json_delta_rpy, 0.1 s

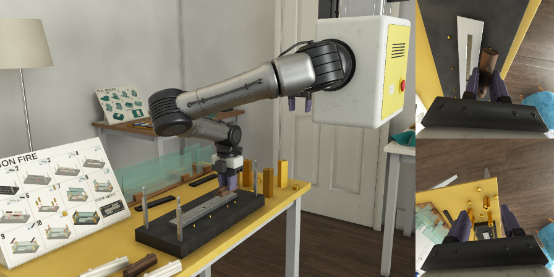R 340 -360 1109, 0 0 -100, -100 1 0, 60. L 377 125 915, 0 0 -100, -100 2 0, 23. Base. Camera -319 1151 1369, 59 -78 -23, -80 -60 -3

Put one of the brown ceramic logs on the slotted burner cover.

{"left": {"position": {"x": -0.6, "y": -3.9, "z": -11.0}, "grip": 0.00}}
